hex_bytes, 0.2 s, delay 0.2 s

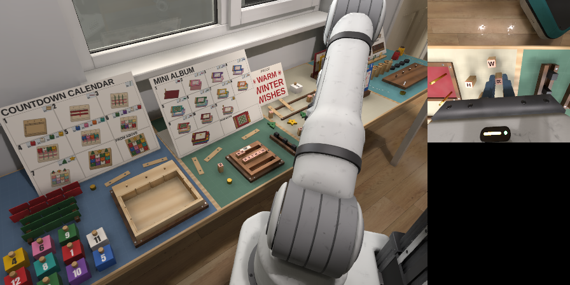R 370 644 797, 0 100 1, -78 0 -63, 15. Base. Camera 1416, -2 65 76, 100 3 0

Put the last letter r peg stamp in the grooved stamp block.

7FF7FE75C800800800F06800800800
